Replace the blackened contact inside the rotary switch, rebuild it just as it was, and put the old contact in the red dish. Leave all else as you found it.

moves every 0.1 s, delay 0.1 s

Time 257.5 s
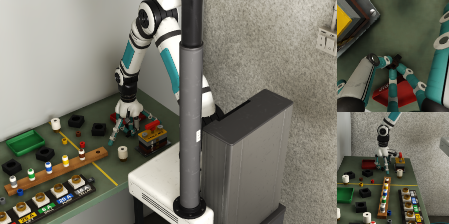C535 R458809659500600500440500580015t500485646i612463630m509512647r491513646l389464631e490664608

R501489500500502500500i494502505m497495497l506502504
R501485504500507500500i494502505l503501502
R500486509500514500500i494502505l502501502
R499487516500521500500t500506497i494502504r502496498
R499488521500528500500i494502504l499500499
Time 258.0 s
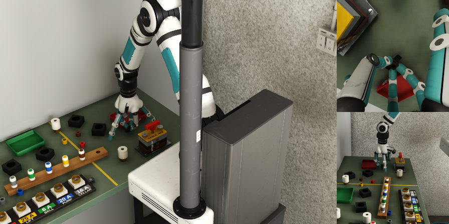C535 R458804661500600500450500587014t500486646i603467637m508512646r491513646l401468641e491662606

R499490523500533500500i494502504
R498492525500536500500i493502504l501500501
R498494526500537500500l503501502
R499496525501536500500
R499499522501532500500i497501501l501500501
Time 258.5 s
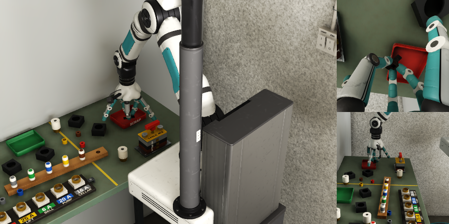C535 R456799676500600500518500598014t500486646i593470643m508512646r491513646l402468641e492666612

R499501518500526500500i497501501m498494497l501500500
R499505513500519500500
R500508507501512500500
R501507503501506501500i499501501l503501501
Rl504501502
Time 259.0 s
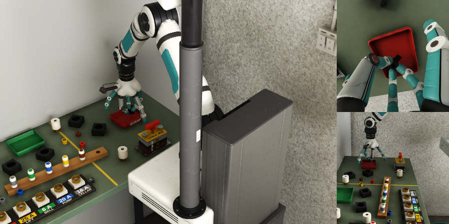C535 R456801684500600500553500585014t500486646i590471645m509512646r491513646l404469642e491671616

R501500499500500500500l505502502
Rl505502502
hold
R500501500
R500506500
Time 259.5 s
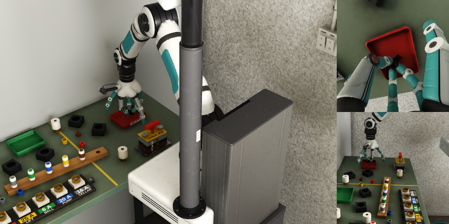C535 R456802684500600500554500584014t500486646i589471645m509512646r491513646l410471645e491671616

R500510499
R499510499
R499509500
R501507500
R501504499
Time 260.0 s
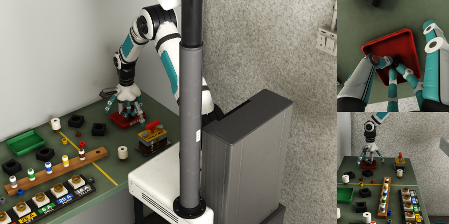C535 R455807684500600500554500584014t500486646i589471646m509512646r491513646l411471645e489674618

R501501499
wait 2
Rt500503499m499497499r501498500
R501501499t500500501m499500500r499500500
Rt500499500m500501500
Rm501501500r499501500
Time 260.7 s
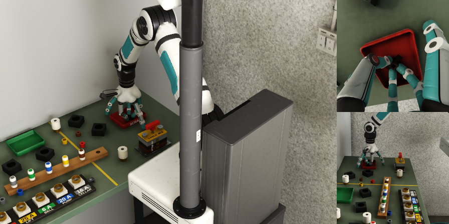C535 R455808684500600500554500584015t500485647i589471646m509513647r490513646l411471645e489675618

Rt500499499r499501500
R501499500t500498500i502499499m502501500r499502500l498499499
Rt500494500i503499499m504505500r497505500l497499499
Rt500490500i513496492m507509500r495508500l487496493
R500497499t500489500i516495490m507510500r493510501l484495490
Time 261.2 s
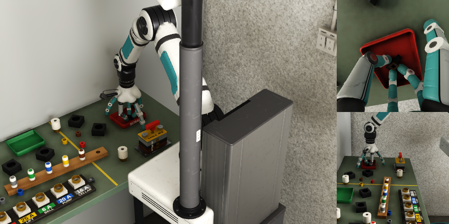C535 R455808684500600500554500584023t500481646i591471645m511516646r488516646l409470644e489675618

R500493499t500488500i516495489m507510500r492510500l485495490
R501485499t500489500i512496491m507509500r492510500l489496492
R502476499t500491500i508497493m506508500r494508500l492497494
R504469494t500494500l495498496
R506464489
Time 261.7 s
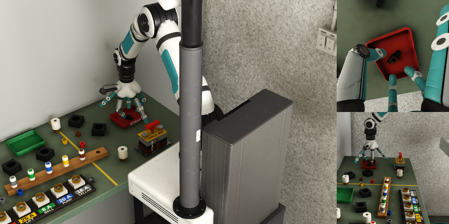C535 R455801684500600500554500584056t500464646i611464631m521529646r478529646l389464631e490671616

R509457482
R512452478l499500499
R513453476
R512460478
R509472483
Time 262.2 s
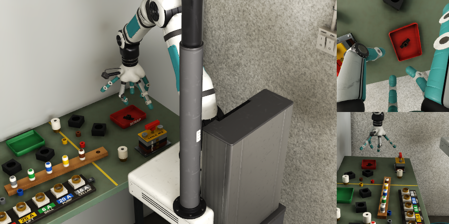C535 R462775672500600501554500584060t500462646i612464630m522531646r477531646l387463629e500653598

R507484487
R504493493
hold
R501499500
hold
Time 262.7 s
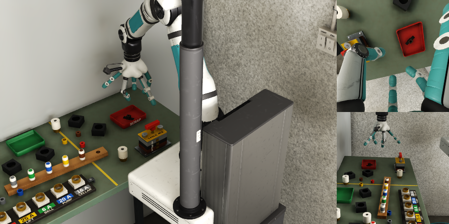C535 R463771668500600500554500584060t500462646i612464630m522531646r477531646l387463629e502650594

hold
hold
hold
hold
hold
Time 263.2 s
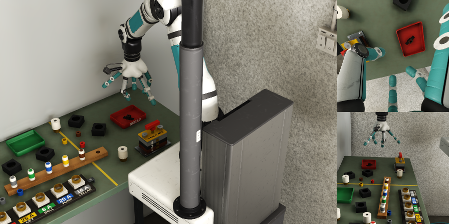C535 R463771669500600500554500584060t500462646i612464630m522531646r477531646l387463629e502650594

hold
hold
hold
hold
hold
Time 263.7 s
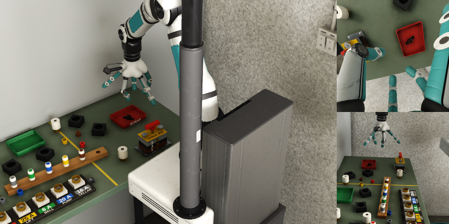C535 R463771669500600500554500584060t500462646i612464630m522531646r477531646l387463629e502650594

done
